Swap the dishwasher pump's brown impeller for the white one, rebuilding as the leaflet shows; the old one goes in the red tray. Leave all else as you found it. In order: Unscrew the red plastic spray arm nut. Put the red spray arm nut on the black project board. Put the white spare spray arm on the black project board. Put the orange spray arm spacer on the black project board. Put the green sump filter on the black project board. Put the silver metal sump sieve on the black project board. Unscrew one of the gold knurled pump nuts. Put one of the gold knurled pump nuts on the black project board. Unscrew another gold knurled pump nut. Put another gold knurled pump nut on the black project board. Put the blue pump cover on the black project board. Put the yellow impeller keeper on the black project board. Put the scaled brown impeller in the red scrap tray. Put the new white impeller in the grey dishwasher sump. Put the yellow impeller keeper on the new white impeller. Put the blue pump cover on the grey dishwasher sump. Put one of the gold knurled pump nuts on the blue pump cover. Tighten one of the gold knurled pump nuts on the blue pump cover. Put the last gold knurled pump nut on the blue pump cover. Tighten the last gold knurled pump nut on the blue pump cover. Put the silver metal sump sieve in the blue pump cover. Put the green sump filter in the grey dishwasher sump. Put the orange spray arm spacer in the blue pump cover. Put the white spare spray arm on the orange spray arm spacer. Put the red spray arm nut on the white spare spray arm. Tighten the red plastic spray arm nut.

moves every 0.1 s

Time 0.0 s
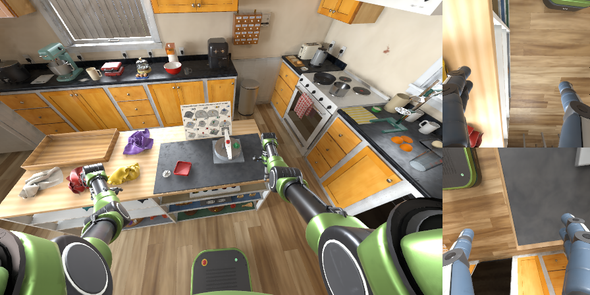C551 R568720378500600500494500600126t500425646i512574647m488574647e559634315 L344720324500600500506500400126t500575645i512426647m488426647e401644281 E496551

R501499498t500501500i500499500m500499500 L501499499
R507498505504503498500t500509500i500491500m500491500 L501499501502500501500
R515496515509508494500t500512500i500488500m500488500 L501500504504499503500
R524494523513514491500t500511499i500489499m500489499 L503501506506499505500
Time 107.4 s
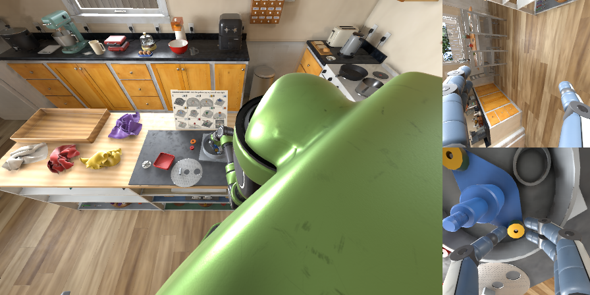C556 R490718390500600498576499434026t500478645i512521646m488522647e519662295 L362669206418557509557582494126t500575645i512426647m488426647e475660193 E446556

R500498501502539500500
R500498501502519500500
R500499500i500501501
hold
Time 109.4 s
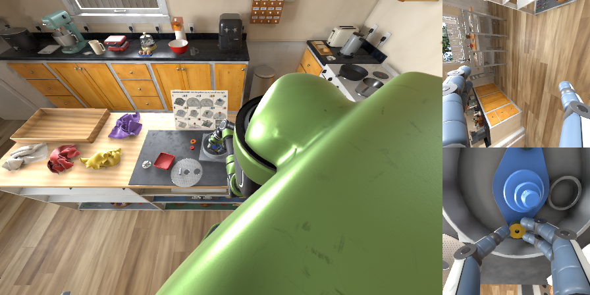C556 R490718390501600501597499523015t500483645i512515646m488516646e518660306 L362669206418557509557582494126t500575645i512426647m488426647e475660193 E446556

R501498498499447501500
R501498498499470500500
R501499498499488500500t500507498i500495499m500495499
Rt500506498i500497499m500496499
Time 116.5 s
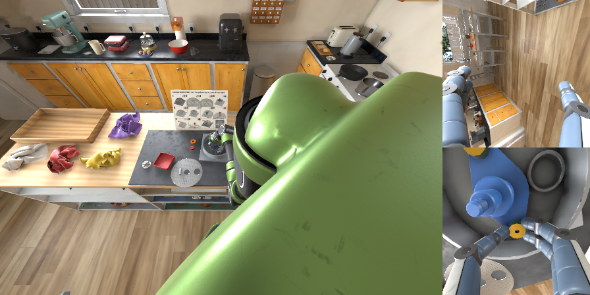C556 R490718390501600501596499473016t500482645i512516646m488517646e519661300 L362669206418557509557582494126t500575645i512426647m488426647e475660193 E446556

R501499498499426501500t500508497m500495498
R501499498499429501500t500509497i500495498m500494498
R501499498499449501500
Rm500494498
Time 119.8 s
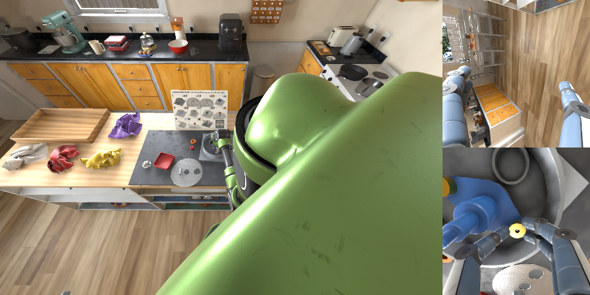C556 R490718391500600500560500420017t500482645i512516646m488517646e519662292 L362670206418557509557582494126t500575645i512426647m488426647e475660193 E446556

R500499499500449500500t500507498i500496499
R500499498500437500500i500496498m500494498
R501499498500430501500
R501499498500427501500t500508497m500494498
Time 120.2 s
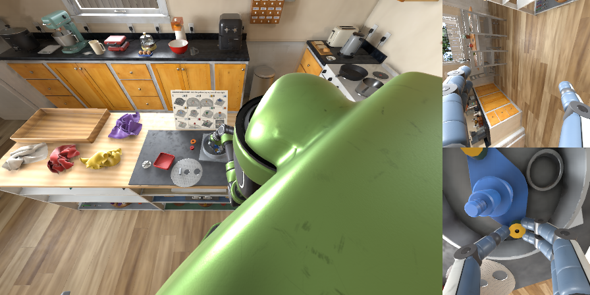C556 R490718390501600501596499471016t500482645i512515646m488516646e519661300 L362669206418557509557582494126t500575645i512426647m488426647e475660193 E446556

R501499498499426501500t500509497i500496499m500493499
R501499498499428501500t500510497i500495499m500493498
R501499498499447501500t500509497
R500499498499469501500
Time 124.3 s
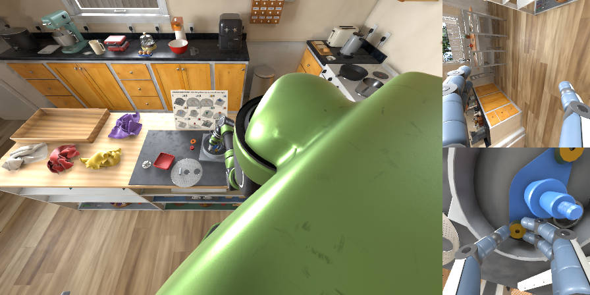C556 R490718390499600501584500554015t500483645i512516646m488516646e517658313 L362669206418557509557582494126t500575645i512426647m488426647e475660193 E446556

hold
hold
Rt500508497i500496498m500494498
R501499499500501500500t500504499i500498499m500497499
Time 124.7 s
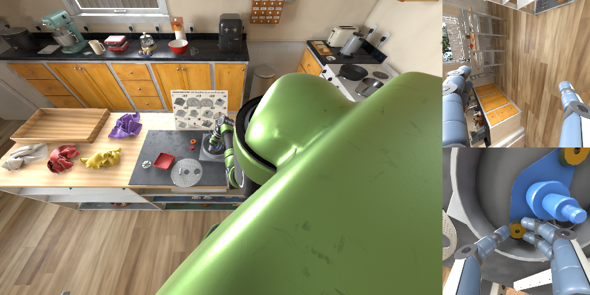C556 R490718390500600500583500556015t500483645i512516646m488516646e517657314 L362669206418557509557582494126t500575645i512426647m488426647e475660193 E446556

R501499499500503500500t500501500i500499500m500499500
R501499499500515500500t500499500i500501500m500501500
R500499500500533500500t500497500i500503500m500503500
R500499500500551500500t500496500i500504500m500504500
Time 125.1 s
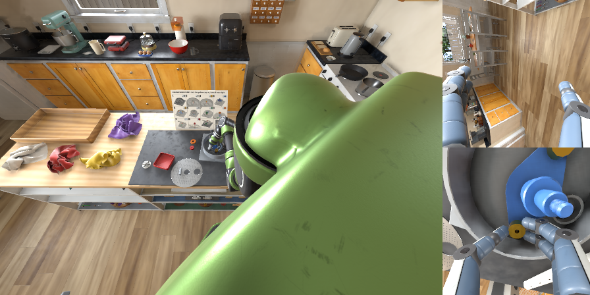C556 R490718390500600500593500537020t500480645i512518646m488518647e517658312 L362669206418557509557582494126t500575645i512426647m488426647e475660193 E446556

R500499500500564500500
R500499499500570501500
R500499499501573501500i500502500m500502500
R501499499501573501500
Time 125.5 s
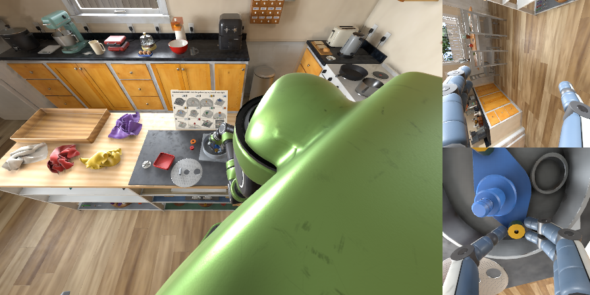C556 R490718390501600499592499461026t500478646i512521646m488521647e518661300 L362669206418557509557582494126t500575645i512426647m488426647e474660193 E446556

R501499500502572500500t500499500
R500498500502561500500
R499498501502539501500
R499498500502519501500
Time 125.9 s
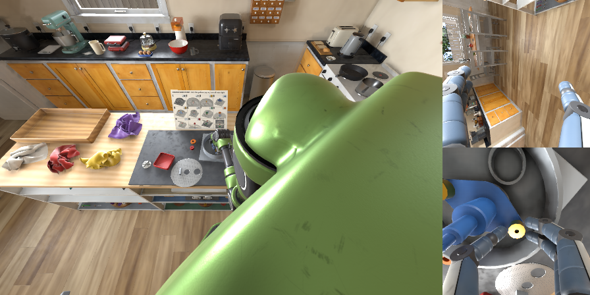C556 R490718391500600500551500414027t500477646i512521646m488522647e519662292 L362669206418557509557582494126t500575645i512426647m488426647e475660193 E446556

R500499500
hold
hold
R501499499500499499500t500504500i500498501m500496500
R501499499500498499500t500505500i500496501m500495500
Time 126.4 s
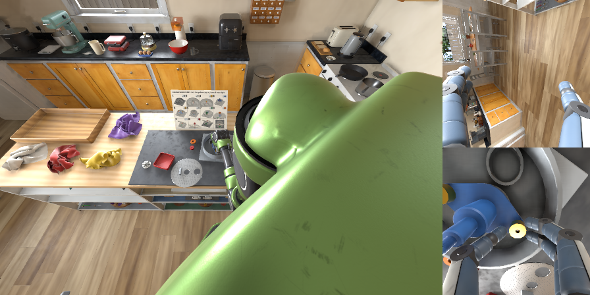C556 R490718391500600500549500413026t500478646i512521646m488521647e519662291 L362669206418557509557582494126t500575645i512426647m488426647e474661193 E446556

R501499499500496500500t500505500i500496500m500495500
R500500499500495500500t500505500i500494500m500495500
R500500499500493500500t500502499i500498499m500498499
R501500499500490500500t500504498i500497499m500496499
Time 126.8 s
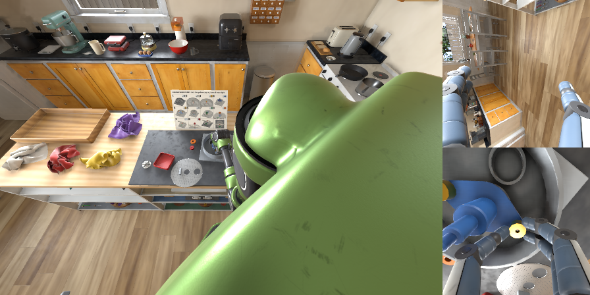C556 R490718391500600500553500415017t500482646i512517647m488517647e519662292 L362669206418557509557582494126t500575645i512426647m488426647e474660193 E446556

R501499499500478500500t500506497i500496498m500495498
R501499499500463500500
R500499498500447500500t500507498i500496499m500495498
R500499498500436500500t500508498i500495499m500494498
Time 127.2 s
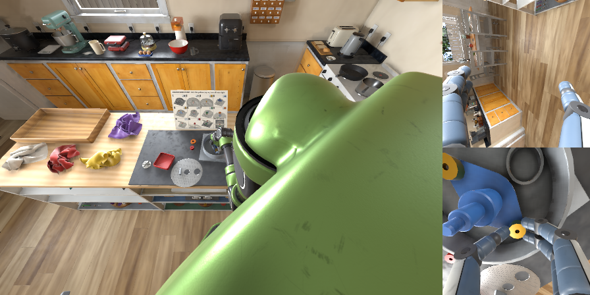C556 R490718391501600500579499439016t500483645i512516646m488516646e519662295 L362669206418557509557582494126t500575645i512426647m488426647e475660193 E446556

R500499498500429501500t500509497
R501499498500427501500i500495498m500494498
R501499498499426501500
R501499498499430501500
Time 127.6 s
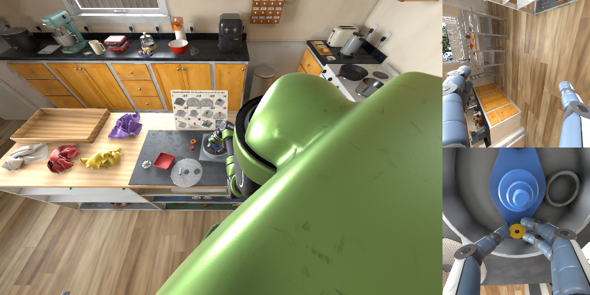C556 R490718390501600501599499514015t500483645i512515646m488516646e518660307 L362669206418557509557582494126t500575645i512426647m488426647e475660193 E446556

R501499498499449501500
R501498498499471501500
hold
hold
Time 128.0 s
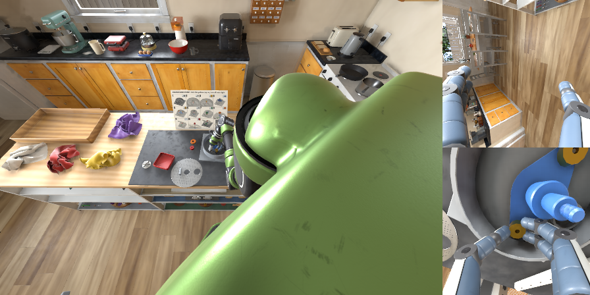C556 R490718390499600501583500556015t500483645i512515646m488516646e517657314 L362669206418557509557582494126t500575645i512426647m488426647e475660193 E446556

Rt500507498i500496499
Rm500496499
R501499499500501500500t500503499i500498499m500498499
R500499499500503500500t500500499i500499500m500499500
R500499499500515500500t500499500i500501500m500501500
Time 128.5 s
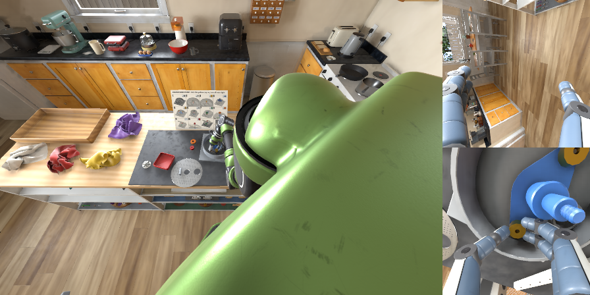C556 R490718390500600500583500556017t500482645i512516646m488516646e517657314 L362669206418557509557582494126t500575645i512426647m488426647e475660193 E446556

R500499499500533500500t500498500i500503500m500503500
R501499499500552500500t500497500i500504500m500504500
R501499500500564500500t500497500
R500499500500570500500
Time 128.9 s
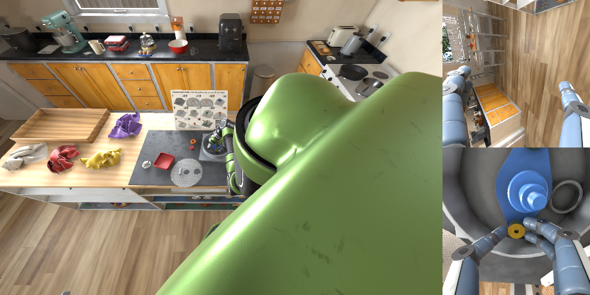C556 R490718390501600500599499511024t500479645i512519646m488520647e518660306 L362669206418557509557582494126t500575645i512426647m488426647e475660193 E446556

R500499500501573500500t500499500
R500499500501573500500i500501500
R500499500502572501500i500501500m500501500
R500498500502561501500t500499500i500502500
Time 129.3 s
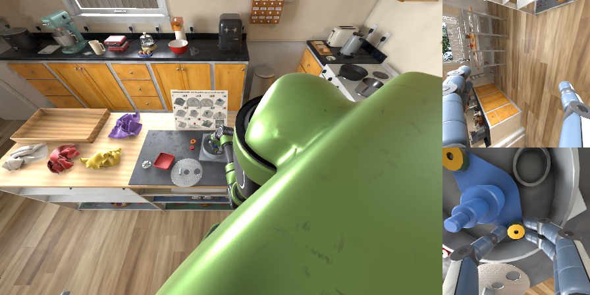C556 R490718391501600498575498434025t500478645i512520646m488521647e519662295 L362669206418557509557582494126t500575645i512426647m488426647e474661193 E446556

R499498500503539501500
hold
R500499500501506500500
hold
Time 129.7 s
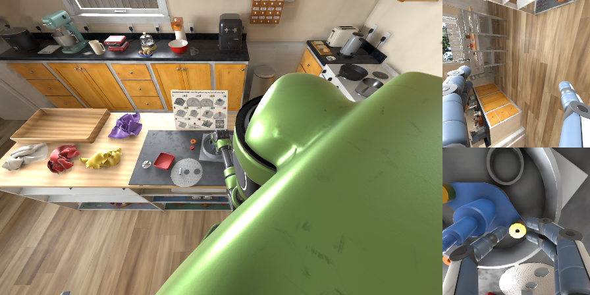C556 R490718391500600500549501413027t500477645i512522646m488521647e519662291 L362669206418557509557582494126t500575645i512426647m488426647e474661193 E446556

hold
hold
R501499499500499500500t500503500i500497500m500497500
R501499499500498500500t500504500i500496500m500495500
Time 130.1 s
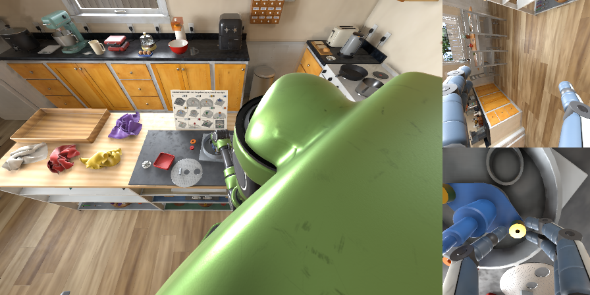C556 R490718391500600500549500413025t500478645i512521646m488520647e519662291 L362669206418557509557582494126t500575645i512426647m488426647e474661193 E446556

R501499499500496500500t500504500i500496500m500495500
R501499499500495500500t500504500i500496500m500495500
R500499499500493500500t500504500i500496500m500496500
R500500499500490500500t500502500i500499500m500499499
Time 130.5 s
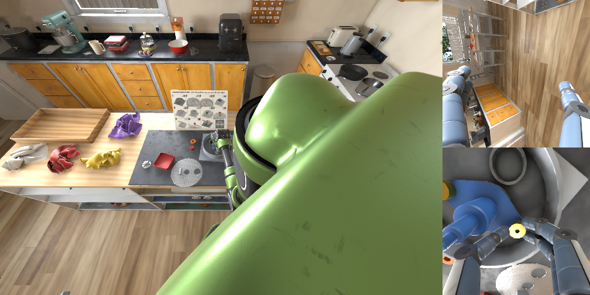C556 R490718391500600500554500416017t500482646i512517647m488517647e519662292 L362669206418557509557582494126t500575645i512426647m488426647e474660193 E446556

R500500499500478500500t500502499i500499500m500497499
R501500499500463500500t500506498i500496499m500494498
R501500498500447500500i500496498
R500499498500436500500i500496498
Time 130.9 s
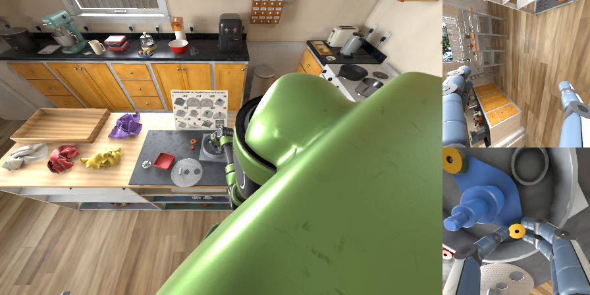C556 R490718391501600500584499446016t500482645i512516646m488515646e519662295 L362669206418557509557582494126t500575645i512426647m488426647e475660193 E446556

R500499498500430501500t500507497i500496498m500495498
R500499498500427501500t500508497m500494498
R501499498500426501500t500509497i500495499
R501499498500430501500
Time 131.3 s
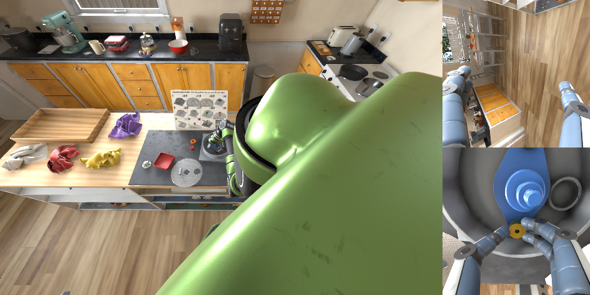C556 R490718390501600501599499515015t500483645i512516646m488515646e518660306 L362669206418557509557582494126t500575645i512426647m488426647e475660193 E446556

R501499498499449501500t500508497
Ri500495498
R501499499499489500500
Rt500505498i500497499m500496499
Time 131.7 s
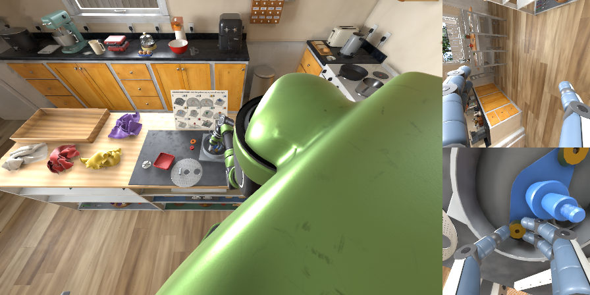C556 R490718390500600501583500556015t500483645i512516646m488515646e517657314 L362669206418557509557582494126t500575645i512426647m488426647e475660193 E446556

hold
hold
R500499499500502500500t500503499i500499499m500498499
R500499499500507500500t500501500i500499500m500499500
R500499499500524500500t500499500i500501500m500501500
